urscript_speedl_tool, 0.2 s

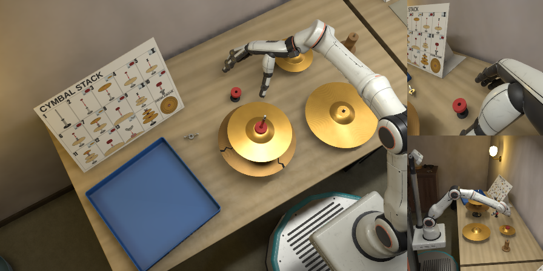R 146 1259 685, -39 78 -49, -77 2 64, 136, tips 21 -13 176, 30 146 177, 6 149 178, -18 149 173, -39 143 148. Camera 1335, 0 94 35, 100 0 0

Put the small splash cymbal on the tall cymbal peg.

speedl(in_tool([0.034, -0.097, -0.063, 0.04, 0.26, 0.48]), a=5)
rq_move(43)
set_thumb([0.001, 0.052, 0.003])
set_index([0.000, -0.055, 0.002])
set_middle([0.000, -0.052, 0.000])
set_ring([0.000, -0.048, 0.000])
set_little([0.000, -0.039, 0.017])
